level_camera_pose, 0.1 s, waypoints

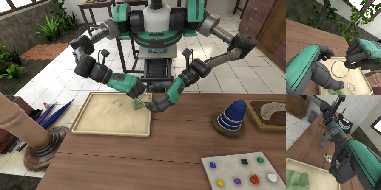R -52 374 382, 31 95 6, 93 -29 -24, 0, tips 18 41 105, 19 54 107, 6 45 63, -10 43 56, -22 42 51. L -4 376 373, -90 37 21, 17 -13 98, 79, tips 15 0 124, 21 -94 126, 4 -94 125, -12 -94 122, -28 -95 107. Base. Camera 515, -6 70 71, 100 9 0
R487593346531595506593471476000t500500500i500500500m500500500r500500500l500500500 L499594343410537521517487598079t500500500i500500500m500500500r500500500l500500500 B500500500

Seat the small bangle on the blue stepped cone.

R487594346t500502498i500497498 L499595343409535521517486598079t500501500i500500499
